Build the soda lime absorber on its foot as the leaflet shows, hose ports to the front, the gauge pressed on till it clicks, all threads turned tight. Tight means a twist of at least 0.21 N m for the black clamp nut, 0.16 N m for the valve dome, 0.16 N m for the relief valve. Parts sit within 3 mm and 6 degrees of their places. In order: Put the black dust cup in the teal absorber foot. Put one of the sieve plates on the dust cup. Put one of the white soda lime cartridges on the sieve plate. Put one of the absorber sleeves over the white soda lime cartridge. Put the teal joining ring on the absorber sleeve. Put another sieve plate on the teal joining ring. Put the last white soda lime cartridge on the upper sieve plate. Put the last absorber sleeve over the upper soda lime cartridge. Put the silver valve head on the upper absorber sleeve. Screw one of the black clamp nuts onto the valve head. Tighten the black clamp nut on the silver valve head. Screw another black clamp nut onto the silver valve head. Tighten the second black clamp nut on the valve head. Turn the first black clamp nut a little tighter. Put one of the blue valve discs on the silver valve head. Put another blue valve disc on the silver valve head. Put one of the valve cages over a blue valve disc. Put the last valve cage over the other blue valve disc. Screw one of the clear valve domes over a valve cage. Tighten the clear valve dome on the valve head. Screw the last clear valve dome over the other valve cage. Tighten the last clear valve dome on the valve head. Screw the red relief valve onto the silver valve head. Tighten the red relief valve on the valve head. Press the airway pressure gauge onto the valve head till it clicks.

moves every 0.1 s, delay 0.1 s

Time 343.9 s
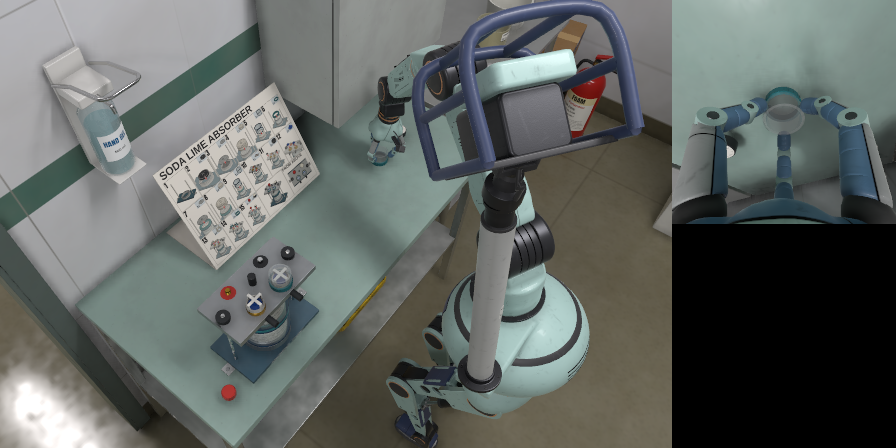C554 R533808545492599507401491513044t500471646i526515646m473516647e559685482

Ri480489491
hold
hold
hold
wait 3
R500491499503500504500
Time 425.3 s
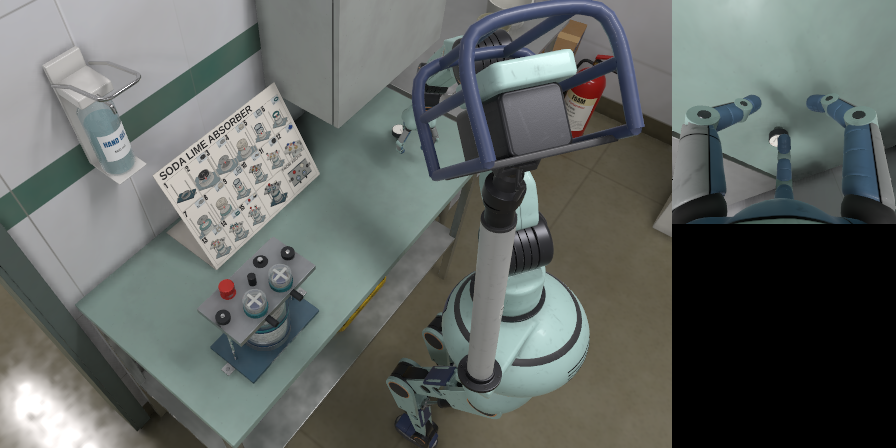C554 R554798549489599508404488526059t500462646i532519646m468519646e570680482

R496507539
R496508531
R496509521
R498507512
R499503505
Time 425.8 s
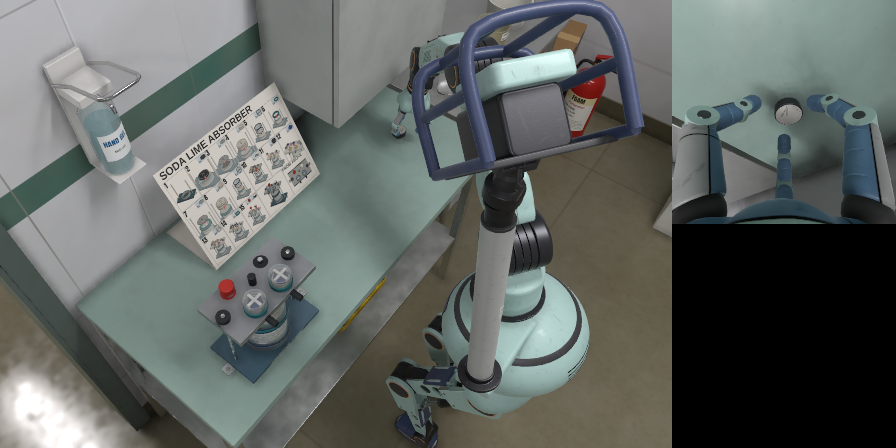C554 R553802566490599509404488526059t500462646i532519646m468519646e570691491

hold
hold
R497498501502481499500
R495497503504464497500
R494501504504464497500
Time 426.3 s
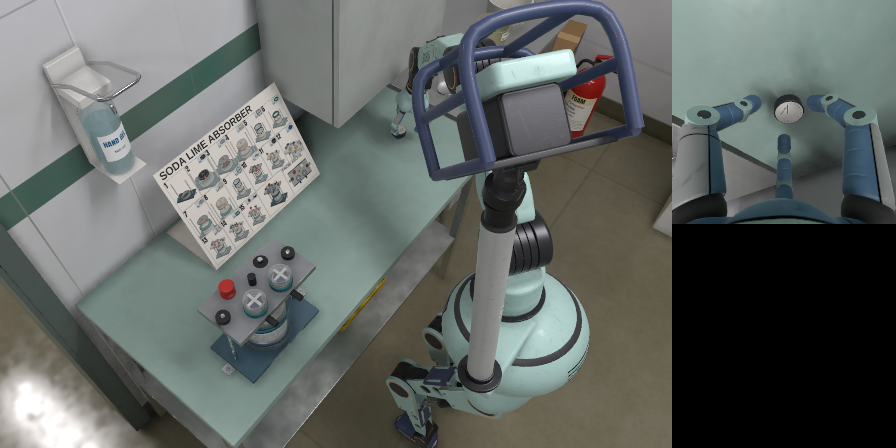C554 R552802567489599509401488507059t500462646i532519646m468519646e570691492

R494505504503473498500
R496504503501485499500
hold
hold
hold
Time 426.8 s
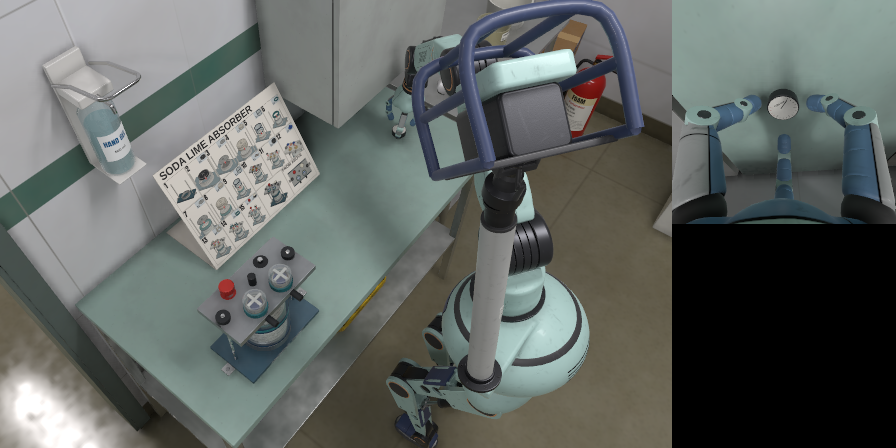C554 R550803569489599508404491474059t500462646i532519646m468519646e569693493

hold
hold
R500501500
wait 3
R500501500
R500503500501500499500
R500504501
